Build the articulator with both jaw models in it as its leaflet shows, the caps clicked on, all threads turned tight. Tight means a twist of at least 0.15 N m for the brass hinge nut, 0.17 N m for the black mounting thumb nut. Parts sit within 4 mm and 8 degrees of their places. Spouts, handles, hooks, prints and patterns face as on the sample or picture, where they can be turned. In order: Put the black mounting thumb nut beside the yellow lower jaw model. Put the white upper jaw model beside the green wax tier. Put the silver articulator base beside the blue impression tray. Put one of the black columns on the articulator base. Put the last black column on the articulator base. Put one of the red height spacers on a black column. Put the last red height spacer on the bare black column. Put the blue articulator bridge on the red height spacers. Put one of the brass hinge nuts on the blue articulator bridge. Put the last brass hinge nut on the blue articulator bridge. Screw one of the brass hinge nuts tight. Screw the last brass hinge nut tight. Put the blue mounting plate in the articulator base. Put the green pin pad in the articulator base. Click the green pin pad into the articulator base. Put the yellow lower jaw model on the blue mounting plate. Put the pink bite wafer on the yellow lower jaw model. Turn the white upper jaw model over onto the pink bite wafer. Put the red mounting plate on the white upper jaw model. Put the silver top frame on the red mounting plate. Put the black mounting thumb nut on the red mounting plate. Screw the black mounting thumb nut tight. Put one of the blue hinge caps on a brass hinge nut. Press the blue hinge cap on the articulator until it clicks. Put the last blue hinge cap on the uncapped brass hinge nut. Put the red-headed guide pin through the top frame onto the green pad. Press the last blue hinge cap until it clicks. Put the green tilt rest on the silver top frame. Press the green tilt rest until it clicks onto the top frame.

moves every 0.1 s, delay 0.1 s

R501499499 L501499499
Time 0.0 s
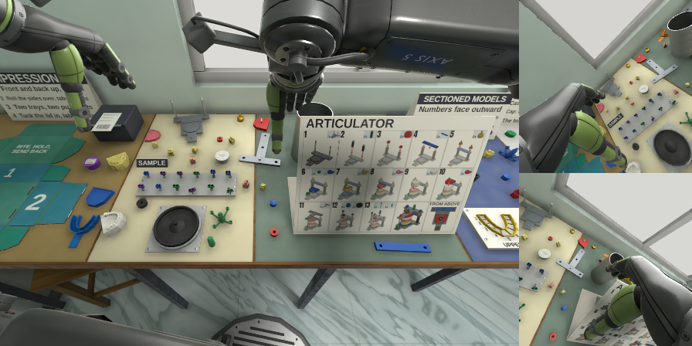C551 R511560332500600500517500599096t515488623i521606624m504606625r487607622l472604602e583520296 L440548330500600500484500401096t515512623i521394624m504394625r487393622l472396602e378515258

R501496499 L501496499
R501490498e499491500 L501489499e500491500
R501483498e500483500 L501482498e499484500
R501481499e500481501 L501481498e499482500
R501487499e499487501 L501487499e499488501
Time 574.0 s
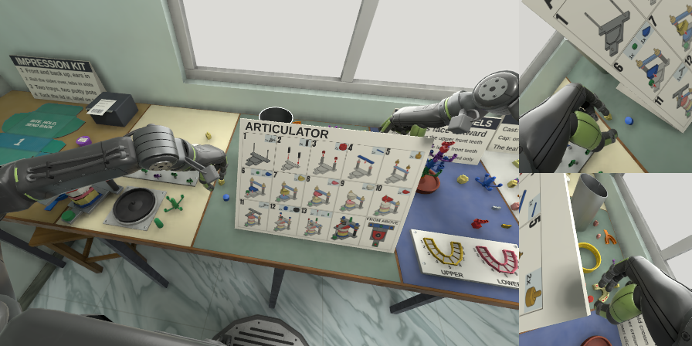C551 R588600359500600500432500574023t515528624i524566625m506566625r490540566l478540559e622542271 L472617341498600499449498414015t515474624i515432626m506456574r490460566l479461559e388569291

hold
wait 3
L499499499
hold
L499500499
hold
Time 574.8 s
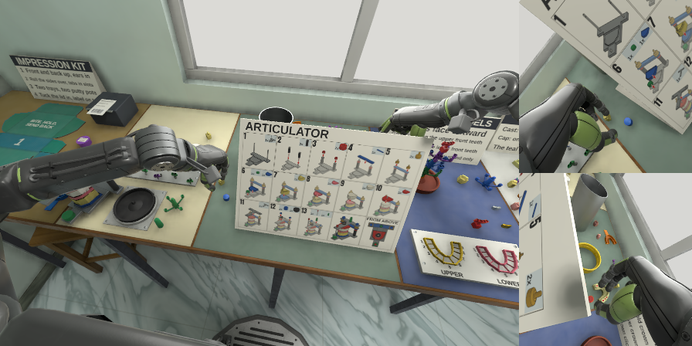C551 R588600360500600500432500574023t515528624i524566625m506566625r490540566l478540559e622542271 L472617342499600499449498414015t515474624i515432626m506456574r490460566l479461559e389569292

hold
hold
L503500498501501500500
L507503498
L510508497500501499500
L509511498501501499500
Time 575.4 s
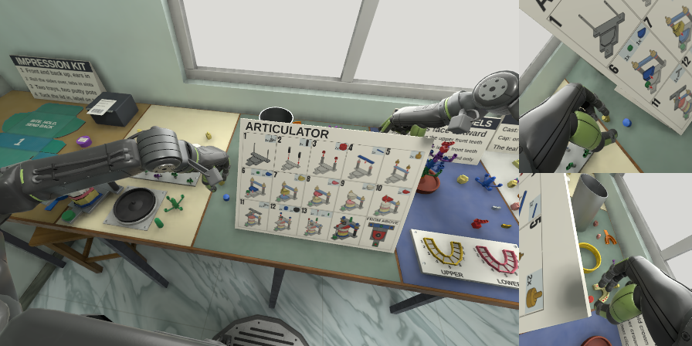C551 R588600360500600500432500574023t515528624i524566625m506566625r490540566l478540559e622542271 L473618341499600499448499414015t515474624i515432626m506456574r490460566l479461559e390570292

L505510498
L502507499
L500503499
hold
hold
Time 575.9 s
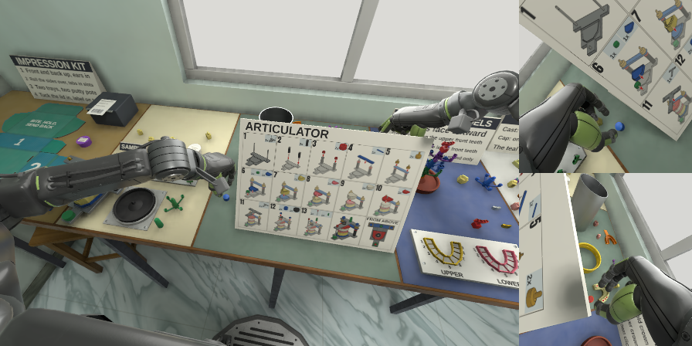C551 R588600359500600500432500574023t515528624i524566625m506566625r490540566l478540559e622542271 L476623341499600500447500415015t515474624i515432626m506456574r490460566l479461559e391573293

L500504499
L499509499
L499515499499500500500
L499518499
L500517499
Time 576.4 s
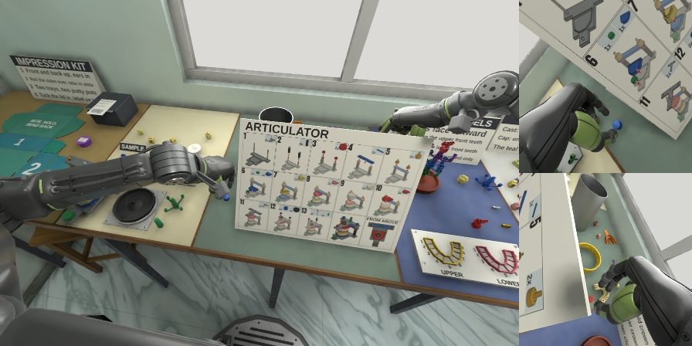C551 R588600360500600500432500574023t515528624i524566625m506566625r490540566l478540559e622542271 L476628341499600499447499415015t515474624i515432626m506456574r490460566l479461559e392575292

L500513499
L500508499
L500504499
hold
hold
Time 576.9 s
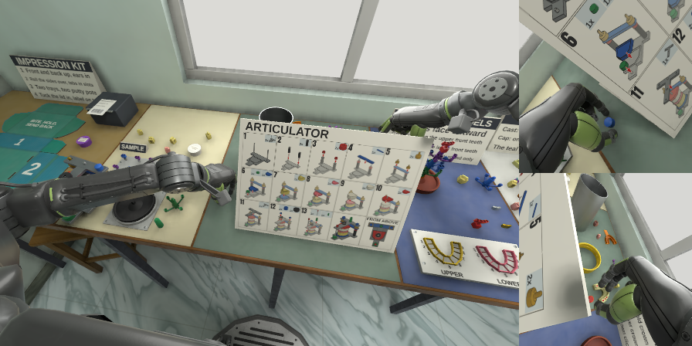C551 R588600360500600500432500574023t515528624i524566625m506566625r490540566l478540559e622542271 L476633341499600500447499415014t515474624i516433625m506456574r490460566l479461559e392577291

Lt500495500i500504500
hold
Li500505500
Lt500496500i500506500
Lt500496500i500506500
Li501507500
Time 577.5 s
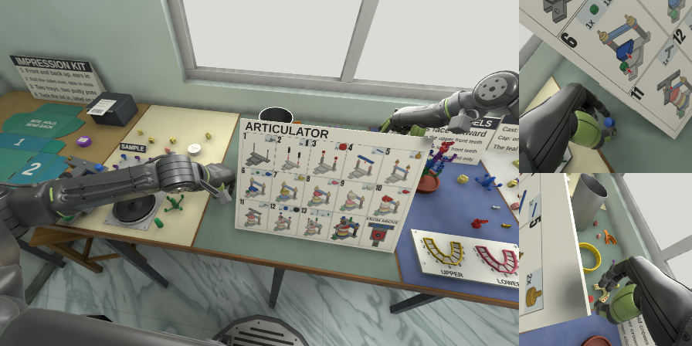C551 R588600360500600500432500574023t515528624i524566625m506566625r490540566l478540559e622542271 L476633341499600500447500415008t515469624i515436626m506456574r490460566l479461559e392577291

Lt500496500i501508499
Lt500498499i501507498
Lt500493498i501510497m500500498r500500498l500500498
Lt501488496i502512495m501500497r500500497
Li502511496l501500497
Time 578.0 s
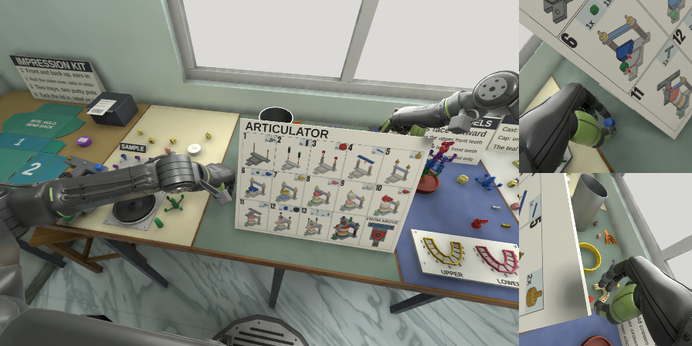C551 R588600360500600500432500574023t515528624i524566625m506566625r490540566l478540559e622542271 L476633341499600500447500415005t515468624i515440626m506456574r490460565l479461558e392577291

Lt501487496i502512496m500500497r500500497
Lm500500497r500500497l501499498
Lm500500497l500500498
Lm500500497r500500497l500500498
L499500499
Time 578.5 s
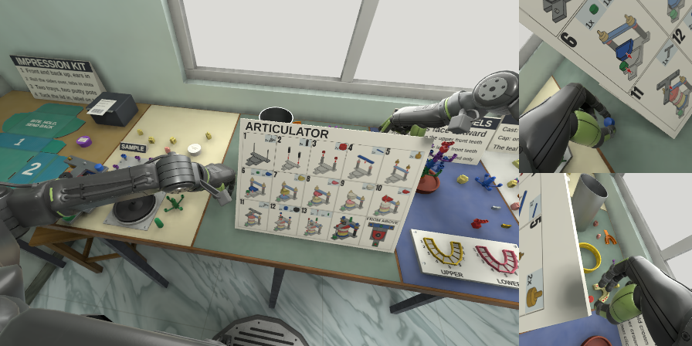C551 R588600360500600500432500574023t515528624i524566625m506566625r490540566l478540559e622542271 L476633341499600500447500415004t515467624i516440626m507456569r490460561l479460555e392577291

R499499498 L499496499m500500497r500500497l500499498
R499498496 L499491499
R500498495 L499481499e499490504
R500498496 L498473499m500500497r499499498l500499498e497486504
R500499497 L495467501500499500500
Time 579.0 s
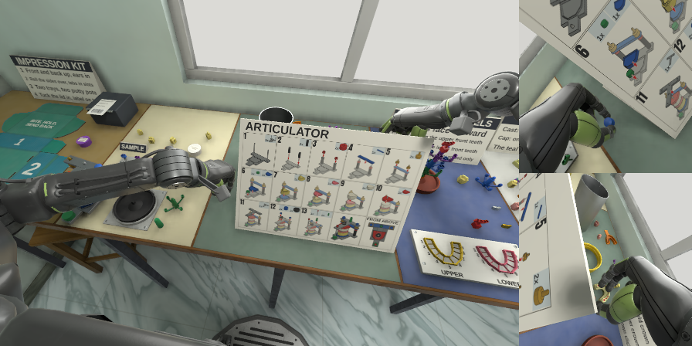C551 R588600358500600500432500574023t515528624i524566625m506566625r490540566l478540559e623541270 L476628341499600499447499415004t515467624i516440626m507456566r491460558l479460553e392575292

L492464503
L487463504500499500500t502488496m500499499r500498499l500499499
L484464505500498500500
L486472504500498500500
L491482503
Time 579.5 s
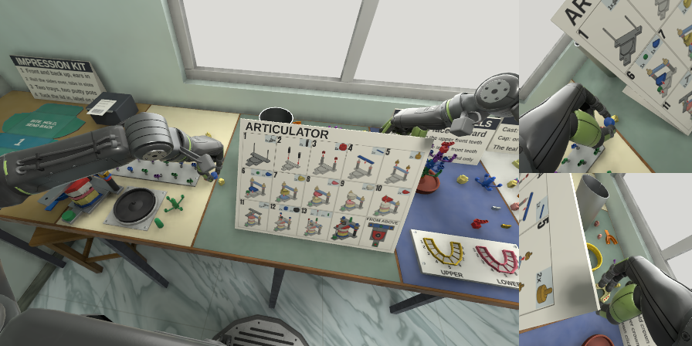C551 R588600358500600500432500574023t515528624i524566625m506566625r490540566l478540559e623542270 L470609343500600500450500413004t515467624i516440626m507455563r490458556l478458551e388566291

L495491501
hold
hold
R500498499500492499500
R500498499500484499500
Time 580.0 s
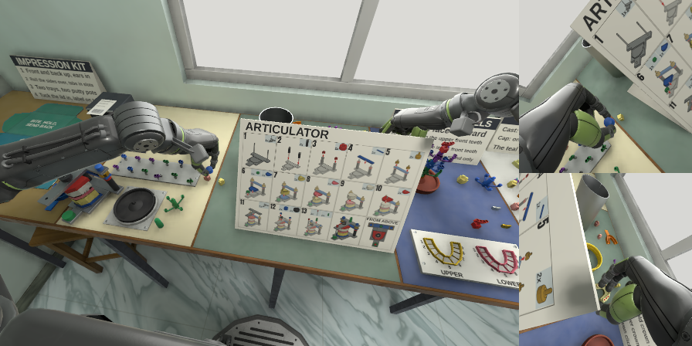C551 R588600358500600500431500572023t515528624i524566625m506566625r490540566l478540559e623542270 L468606344500600499450499413004t516467624i516440626m507455563r490457556l478458550e387564291

R500499499500481500500
R500499499500481501500
R500499499501481500500
R500498499501482500500e489502514 L500499499
R499498499500489500500
